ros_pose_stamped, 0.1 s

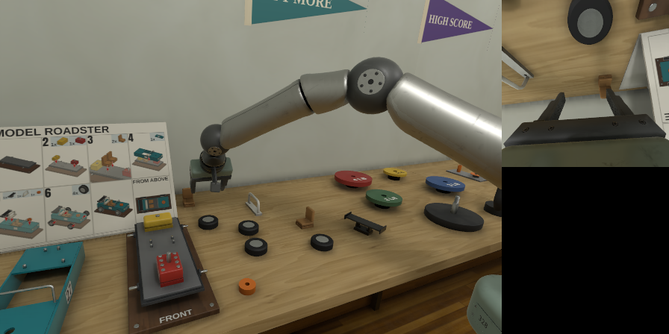R 714 -388 917, 25 -55 -80, 91 41 0, 78. Base. Camera 504 402 1250, 10 -95 -31, -99 -11 3
pose: {position: {x: 0.7143, y: -0.3883, z: 0.9172}, orientation: {x: 0.514, y: 0.797, z: -0.173, w: 0.267}}
gripper: {position: 0.0783}
base: {forward: 0.0000, left: 0.0000, turn_left: 0.000}

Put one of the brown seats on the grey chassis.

pose: {position: {x: 0.7501, y: -0.3963, z: 0.9015}, orientation: {x: 0.458, y: 0.813, z: -0.174, w: 0.314}}
